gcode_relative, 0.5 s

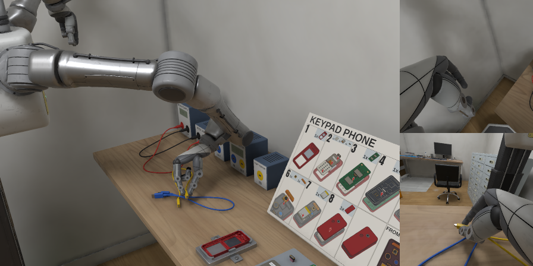R 429 -391 44, -33 -42 -85, -92 35 19, 0, tips 17 42 133, 17 61 135, 7 48 71, -11 44 63. L 287 128 432, 5 -7 -100, -35 -93 4, 10, tips 17 -32 122, 18 -69 123, 7 -47 80, -11 -43 71. Base. Camera 5 -1395 670, 40 83 -38, 88 -46 -8

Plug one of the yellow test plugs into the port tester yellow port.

T1 G91 G1 X0.1 Y-0.2 Z8.1
T1 M100 (thumb) 0.3 1.0 -0.6
T1 M100 (middle) 0.1 1.2 -3.1
T1 M100 (ring) 0.0 2.3 -1.2
T2 G91 G1 X0.5 Y-0.6 Z-0.4 A0.0 B0.0 C0.0 S9.9
